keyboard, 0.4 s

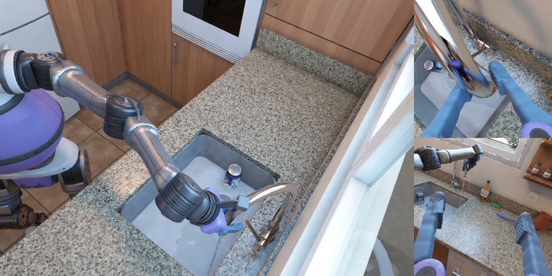R -639 503 396, 96 7 -28, -28 -2 -96, 100. L 126 653 300, 61 77 16, 22 3 -98, 18. Camera 1829, 7 76 64, 100 -10 0

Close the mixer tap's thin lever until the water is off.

L> a39 r4 w2 k1 e5 l2 z32
